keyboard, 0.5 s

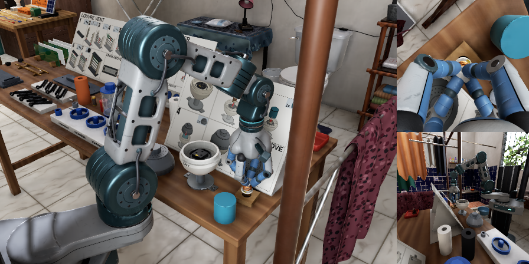R 122 598 770, 0 100 0, -84 0 54, 15, tips 0 -17 156, 12 0 153, 0 17 156, -11 0 153. Base. Camera 1446, -1 51 86, 100 2 0

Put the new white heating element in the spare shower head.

> a14 r86 w8 e3 x14
